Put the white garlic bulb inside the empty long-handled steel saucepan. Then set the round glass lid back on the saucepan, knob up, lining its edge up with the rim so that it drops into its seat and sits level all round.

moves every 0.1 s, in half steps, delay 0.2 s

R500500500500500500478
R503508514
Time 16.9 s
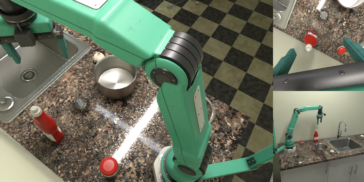C558 R442612343500600500598500518110

R510522535
R520542565
R528558592
R533570610
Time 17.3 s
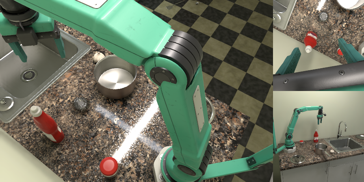C558 R443614347500600500598500518088

R537576621
R537578626
R537578626
R536580624
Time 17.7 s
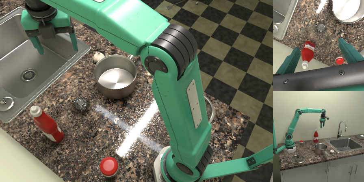C558 R448624362500600500598500518088

R538584623
R537588621
R536592619
R533596614
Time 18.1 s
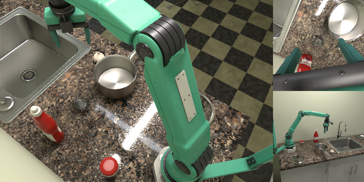C558 R453636381500600500598500518088

R533600610
R530606604
R529614598
R527622586
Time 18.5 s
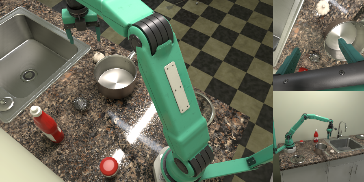C558 R459651399500600500598500518088

R523630574
R517628557
R512620539
R507592521
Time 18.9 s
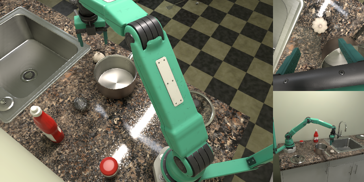C558 R462669412500600500598500518088

R504558511
hold
hold
hold
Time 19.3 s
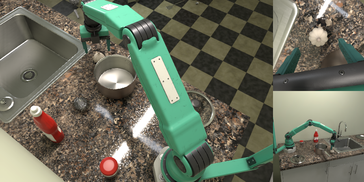C558 R464683416500600500598500518088

hold
R499504498
R500524500
R498546501
R498562501
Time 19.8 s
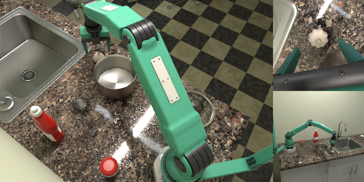C558 R464684416500600500598500518088

R498564501
R500558500
R500546500
R500530500
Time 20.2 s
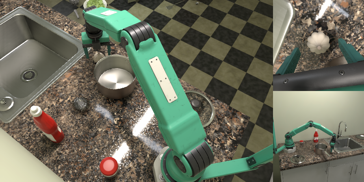C558 R463693416500600500598500518088

hold
hold
hold
hold
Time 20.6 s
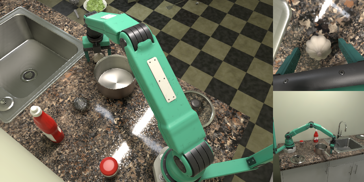C558 R463697416500600500598500518088

R500500500500500500460
R500500500500500500460
R500500500500500500461
hold
hold
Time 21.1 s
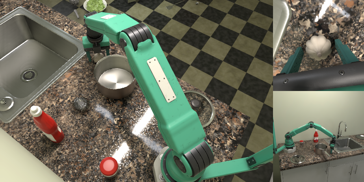C558 R463697416500600500598500518055

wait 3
R500474500
R500446500
R500410500
R502384499
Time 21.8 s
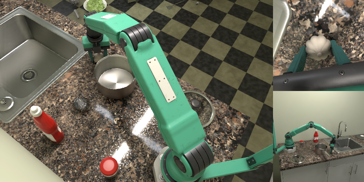C558 R463696416500600500598500518055

R508368489
R515364478
R531374456
R546392434
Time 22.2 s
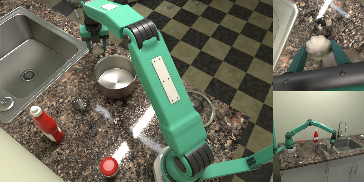C558 R464679415500600500598500518055

R560422410
R570450395
R575478383
R577496382
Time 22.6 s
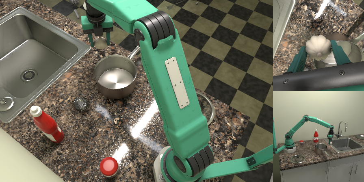C558 R472662403500600500598500518055

R571512393
R558522411
R540520439
hold
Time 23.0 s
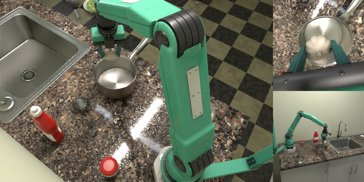C558 R482662388500600500598500518055

hold
hold
hold
hold
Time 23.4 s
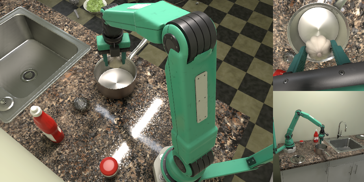C558 R486664383500600500598500518055

R500530500
R498560501
R498600501
R498624501
R500634500
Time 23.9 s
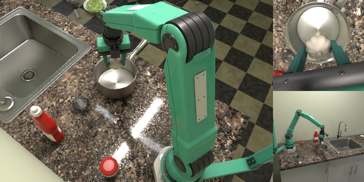C558 R486668383500600500598500518055

R500628500
R502602499
R502574499
R502544499
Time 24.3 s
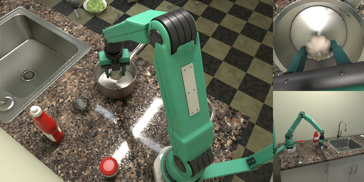C558 R485687383500600500598500518055

R500522500
hold
hold
hold
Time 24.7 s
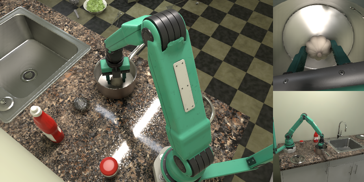C558 R486696383500600500598500518055

R500500500500500500523
hold
hold
hold
